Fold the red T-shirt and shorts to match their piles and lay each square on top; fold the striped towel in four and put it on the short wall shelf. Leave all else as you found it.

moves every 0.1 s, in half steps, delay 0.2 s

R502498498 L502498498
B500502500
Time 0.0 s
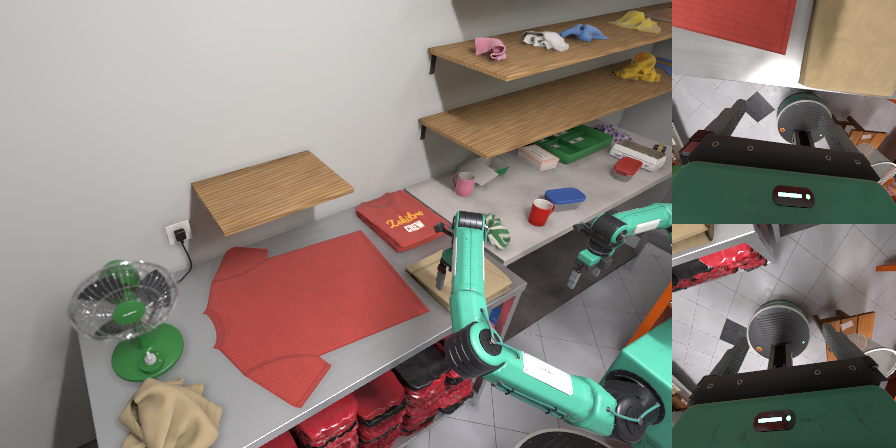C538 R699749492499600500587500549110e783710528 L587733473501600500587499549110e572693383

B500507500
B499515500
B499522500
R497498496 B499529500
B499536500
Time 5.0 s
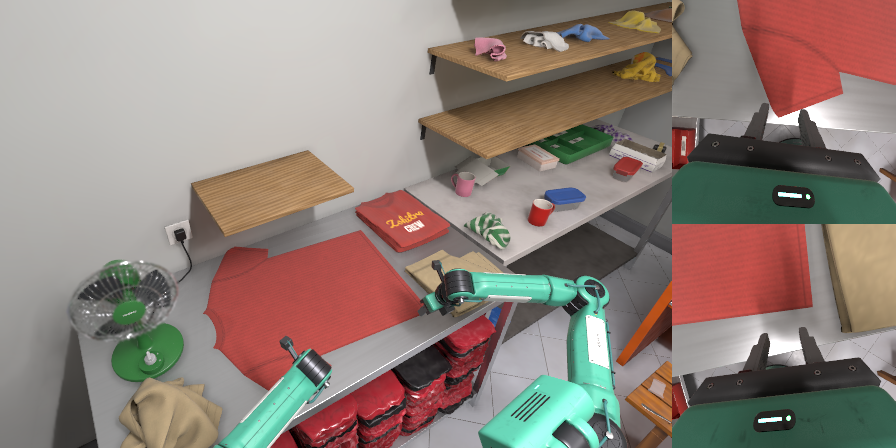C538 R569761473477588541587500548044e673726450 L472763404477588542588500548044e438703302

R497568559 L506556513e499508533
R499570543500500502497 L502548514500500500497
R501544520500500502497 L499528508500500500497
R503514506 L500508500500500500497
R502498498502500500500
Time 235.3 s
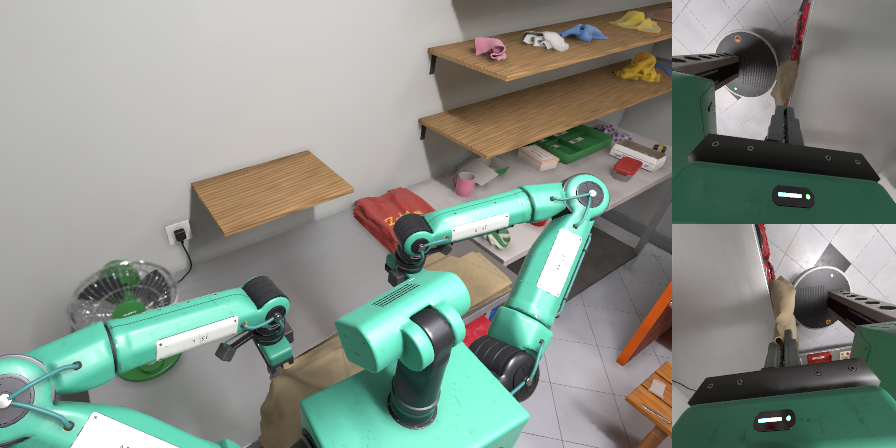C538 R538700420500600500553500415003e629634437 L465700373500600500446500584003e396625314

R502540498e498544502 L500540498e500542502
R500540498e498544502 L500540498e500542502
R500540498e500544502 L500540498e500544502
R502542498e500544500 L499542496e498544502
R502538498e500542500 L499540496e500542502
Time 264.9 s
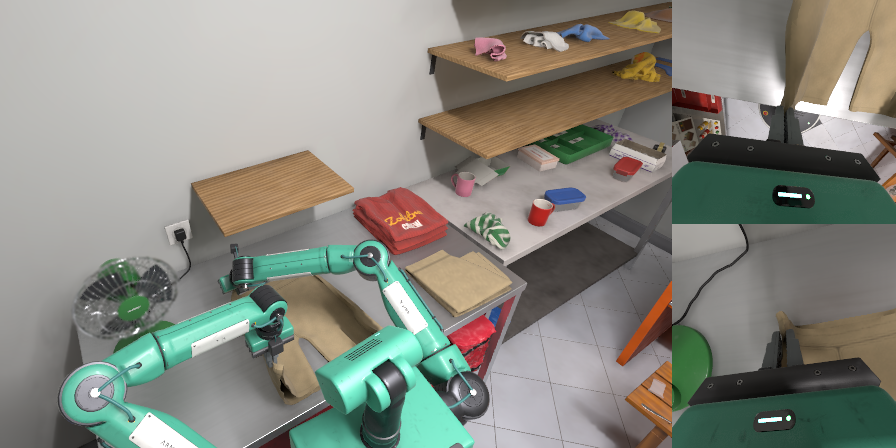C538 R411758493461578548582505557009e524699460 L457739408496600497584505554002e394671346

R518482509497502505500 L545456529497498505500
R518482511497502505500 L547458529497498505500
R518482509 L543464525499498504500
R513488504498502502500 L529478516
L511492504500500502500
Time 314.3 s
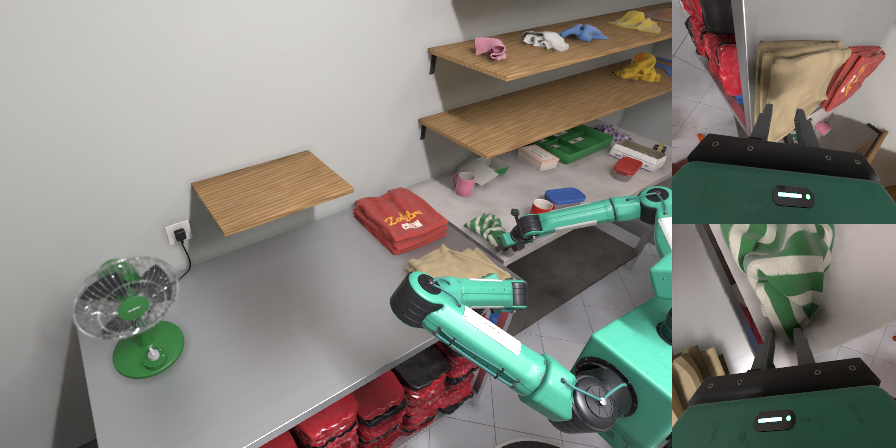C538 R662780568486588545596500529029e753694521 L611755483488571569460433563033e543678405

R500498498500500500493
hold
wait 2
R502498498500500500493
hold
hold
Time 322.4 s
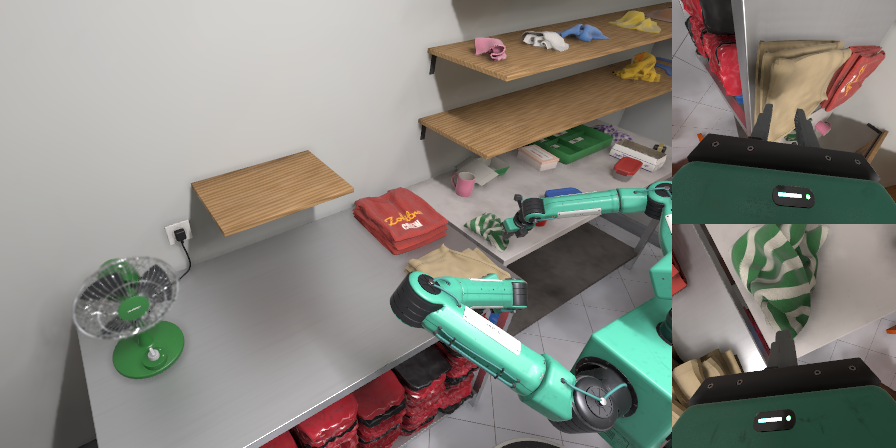C538 R664765571489590541597500525000e754688520 L611755483488571569460433563033e543678405

R504418513491508497500
R504418512493506497500
R502418510494506499500e485470492
R504418510494506499500
R503416506494506499500
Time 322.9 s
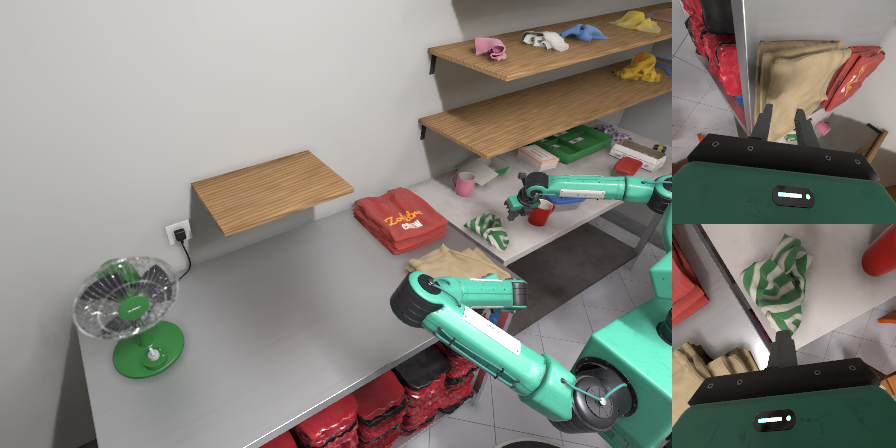C538 R665742575493594534598500519000e753680517 L611755483488571569460433563033e543678405

R502416502494506499500
R502412498496508499500
R501406494496510499500
R500404488496512499500e473460484
R501404482496510499500
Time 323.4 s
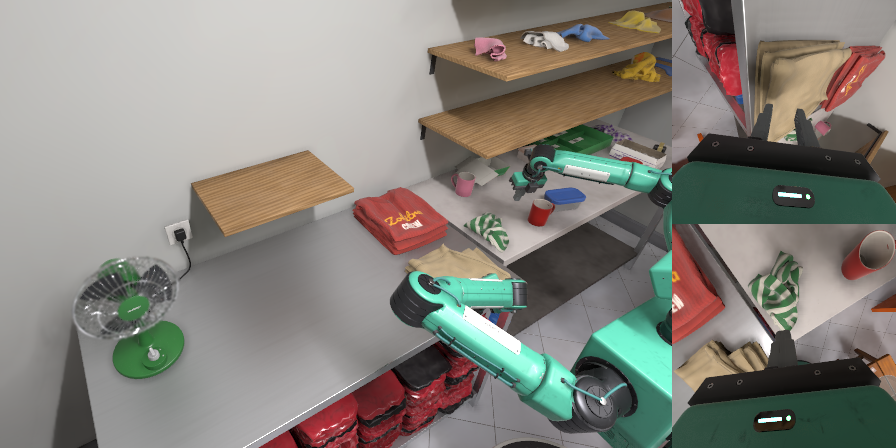C538 R666719575496595530599501513000e750672514 L611755483488571569460433563033e543678405

R500404478496510499500
R502406477496512499500
R502406475496512499500
R500406474496510501500
R499410472498510500500e470462477
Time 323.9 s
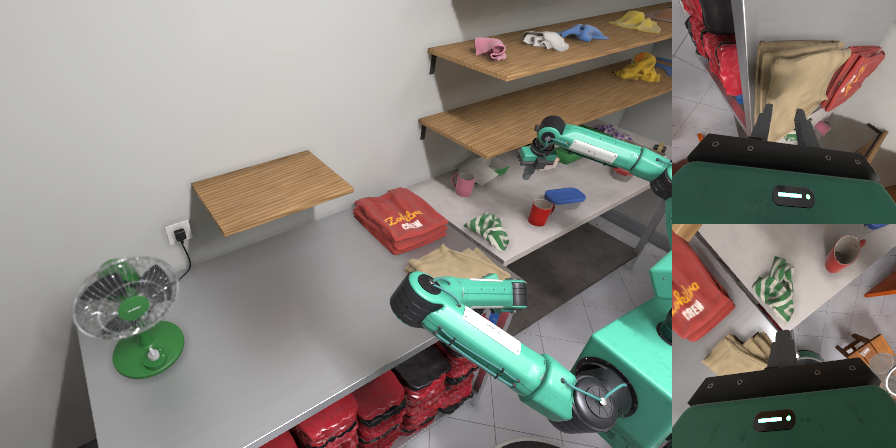C538 R666694570499597526600500502000e745662509 L611755483488571569460433563033e543678405

R499414472500512498500e468462475
R499418470500512498500e468466477
R499420468500512500500
R499424468500512500500
R498424464500514500500
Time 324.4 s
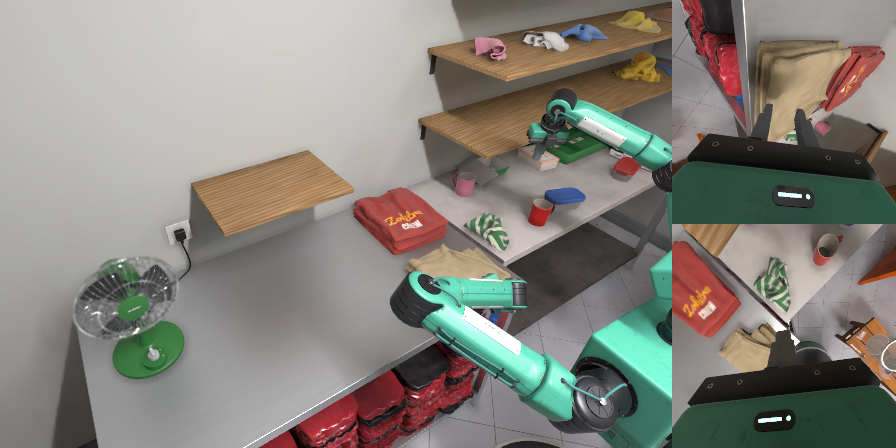C538 R666673563502597524600500493000e739653504 L611755483488571569460433563033e543678405

R498426460500514500500
R498432460500512500500
R497458472500508500500
hold
hold
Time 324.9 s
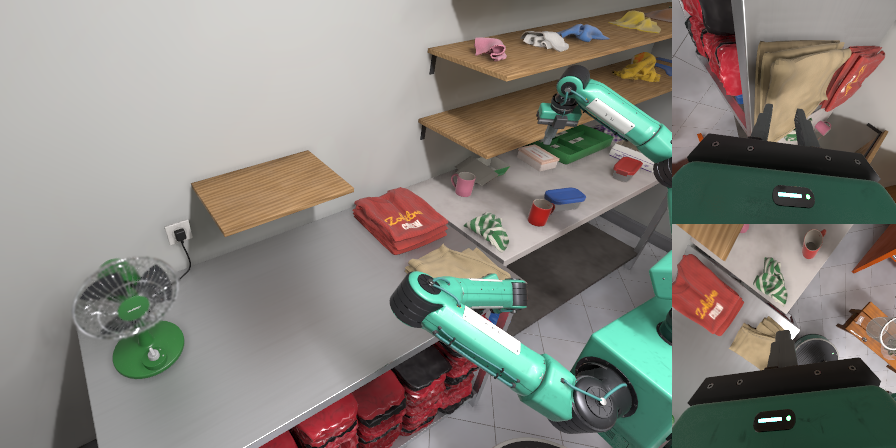C538 R665655554504597524598500481000e733646497 L611755483488571569460433563033e543678405

hold
R504498497
hold
hold
R503498495
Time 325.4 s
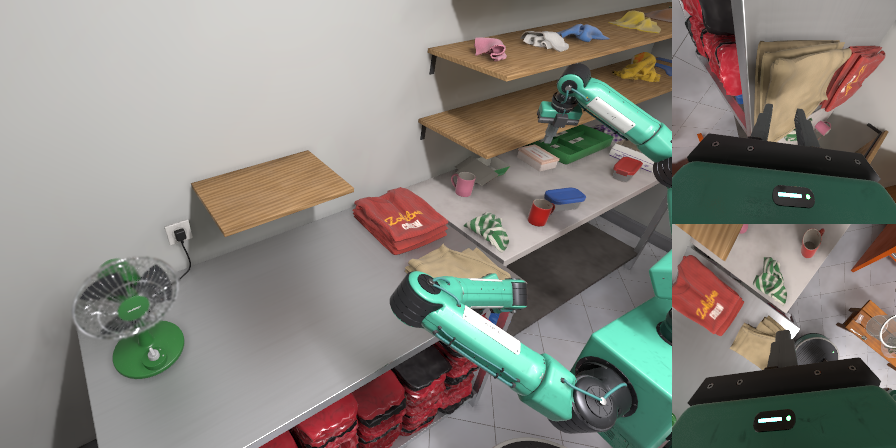C538 R665654554504597524598500481000e732645496 L611755483488571569460433563033e543678405

hold
hold
hold
R500542502500494500510
R501586508500488500511e543528525
R504608512500484500500
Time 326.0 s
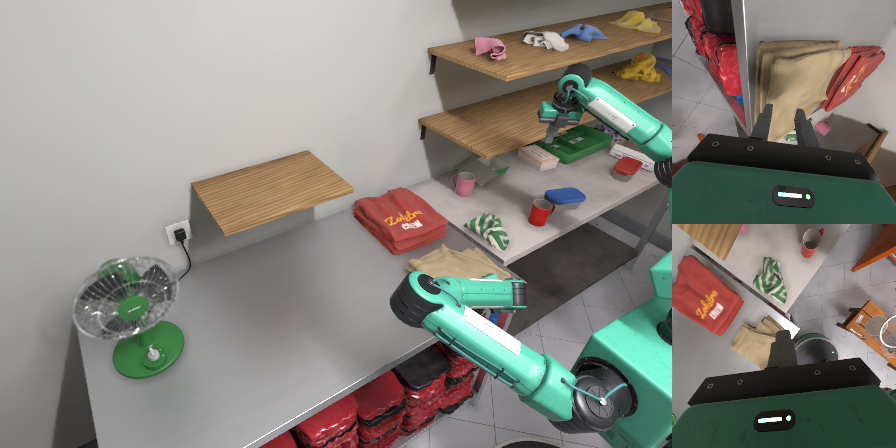C538 R665654553504597524598500481000e732645496 L611755483488571569460433563033e543678405

R502604510500484500506
R499604508500484500500
R499602508500484502505
R499602508500484502500e527540526
R499602508500484500506e520538523
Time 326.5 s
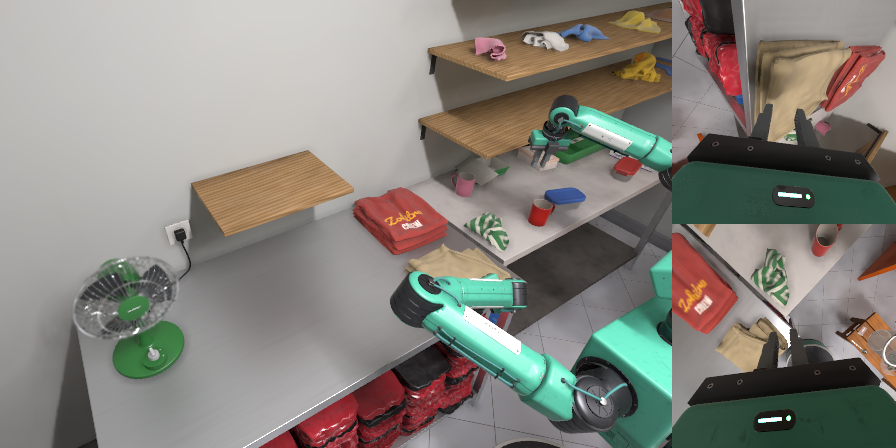C538 R665683557501597524600500495022e746657506 L611755483489571569460433563033e543678405

R499604508500484500500e516542526
R499604508500484500504e514546526
R499604508500484500500e508546525
R500602510500484498504e504546524
R499602508500486498500e500544522
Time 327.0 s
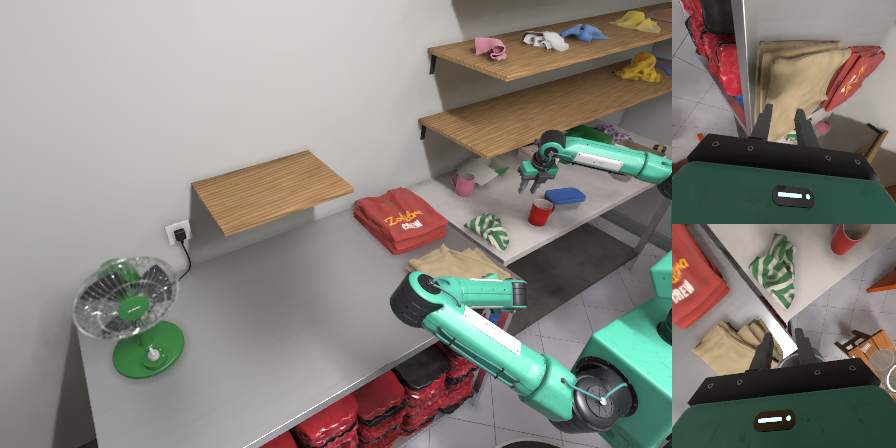C538 R664712560498597525599500510032e752667511 L611755483488571569460433563033e543678405

R499602508500486498503e495542521
R500602510501486496500
R499602508501486496503
R499604508502486498500
R499602508502486498504
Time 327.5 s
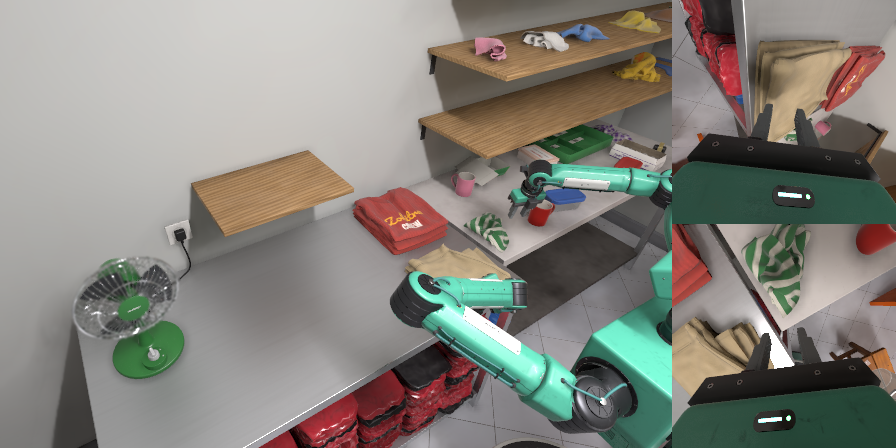C538 R664737563497597524597497522039e752676516 L611755483488571569460433563033e543678405

R499602508501486496500e481544517
R497594509501488496500e476536514
R499558504502492498500e485524508
R500518500
R502498498
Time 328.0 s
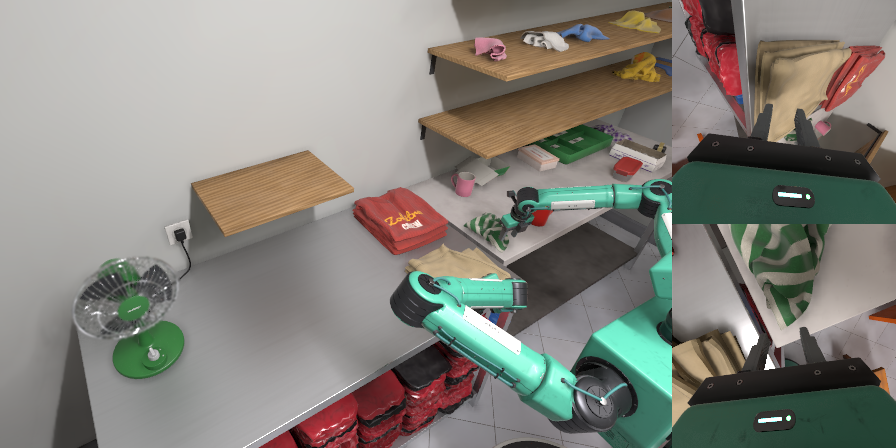C538 R663767566498597525593493535046e748689521 L611755483488571569460433563033e543678405

hold
hold
hold
R500498500
R498498500
hold
